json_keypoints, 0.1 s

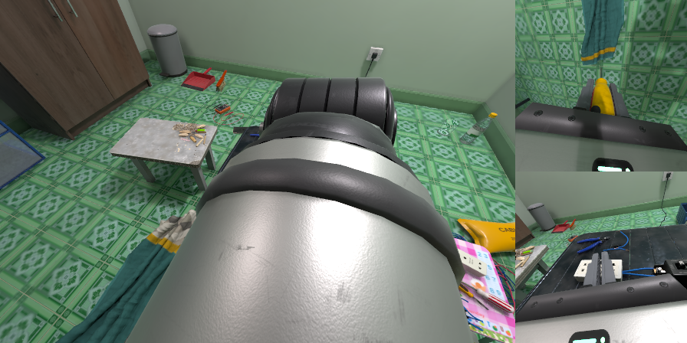R 182 -600 340, 26 -94 -22, -96 -26 0, 4. L 404 218 529, 28 -4 -96, -92 28 -28, 27. Base. Head -72 50. Camera 64 -73 890, 20 -61 -77, -95 -31 0
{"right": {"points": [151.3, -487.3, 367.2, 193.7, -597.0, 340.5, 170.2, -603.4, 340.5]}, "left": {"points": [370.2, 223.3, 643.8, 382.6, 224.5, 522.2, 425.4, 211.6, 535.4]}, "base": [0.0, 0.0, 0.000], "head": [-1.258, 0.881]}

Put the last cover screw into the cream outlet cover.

{"right": {"points": [151.1, -489.4, 365.2, 191.5, -599.6, 338.4, 172.1, -604.9, 338.4]}, "left": {"points": [370.2, 223.4, 644.4, 394.8, 220.8, 526.5, 413.2, 215.2, 532.2]}, "head": [-1.257, 0.881]}
